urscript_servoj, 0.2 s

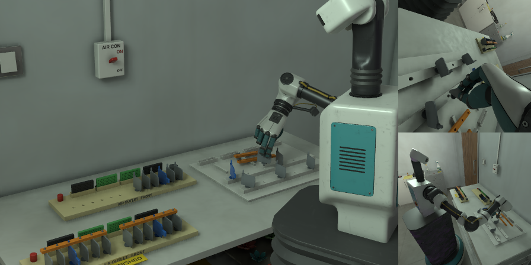R joints 22 63 86 104 -96 -97, 432 -452 81, 25 8 -96, -11 99 5, 0, tips 15 40 124, 24 53 126, 6 54 125, -10 40 63, -21 39 57. Torso joints 278. Base. Camera -276 1214 822, 47 -81 -35, -86 -51 2
servoj([0.3767, 1.0909, 1.5038, 1.8076, -1.6683, -1.6908])
rq_move(255)
set_thumb([0.015, 0.040, 0.124])
set_index([0.024, 0.053, 0.126])
set_middle([0.006, 0.054, 0.125])
set_ring([-0.010, 0.040, 0.063])
set_little([-0.021, 0.039, 0.057])
set_torso([0.278])
set_base([0.000, 0.000, 0.0000])

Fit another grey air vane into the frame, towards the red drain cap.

servoj([0.4128, 1.1191, 1.5400, 1.8403, -1.6874, -1.6311])
set_thumb([0.017, 0.056, 0.118])
set_index([0.022, 0.045, 0.123])
set_middle([0.006, 0.047, 0.121])
set_ring([-0.010, 0.040, 0.061])
set_little([-0.020, 0.039, 0.055])
set_base([0.000, 0.000, 0.0001])
